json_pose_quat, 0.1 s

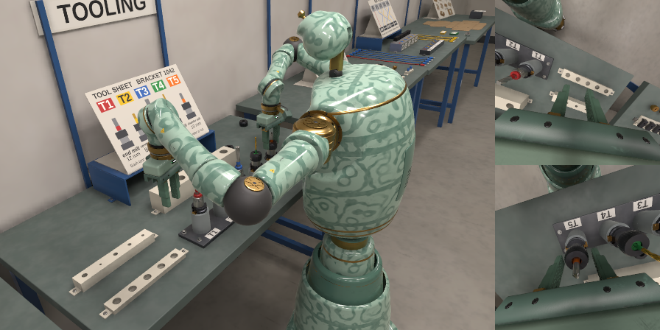R 329 -108 965, 0 0 -100, 23 97 0, 52. L 368 456 1064, 0 0 -100, 0 100 0, 30. Base. Camera -165 1118 1602, 38 -79 -48, -91 -42 -4
{"right": {"position": [0.329, -0.108, 0.965], "rotation": [0.000, 0.117, 0.993, 0.002], "gripper": 0.052}, "left": {"position": [0.368, 0.456, 1.064], "rotation": [0.001, 0.002, 1.000, 0.000], "gripper": 0.030}, "base": [0.000, 0.000, 0.000]}

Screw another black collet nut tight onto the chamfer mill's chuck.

{"right": {"position": [0.328, -0.108, 0.966], "rotation": [0.000, -0.105, 0.994, 0.002]}}
